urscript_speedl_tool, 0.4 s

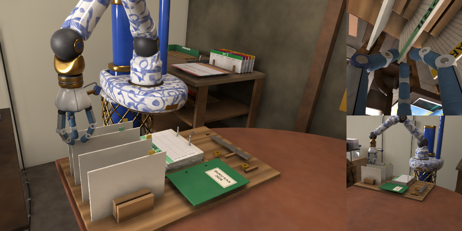R -247 351 636, 1 100 -1, 54 -1 -84, 19, tips 0 -18 146, 15 9 146, -15 9 147. Base. Camera 524, 2 39 92, 100 -6 0

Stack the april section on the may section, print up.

speedl(in_tool([0.000, 0.001, 0.035, 0.00, 0.00, 0.00]), a=5)
rq_move(246)
set_thumb([0.000, 0.013, 0.000])
set_index([-0.012, -0.009, 0.000])
set_middle([0.015, -0.008, 0.000])
set_base([0.000, 0.000, 0.000])
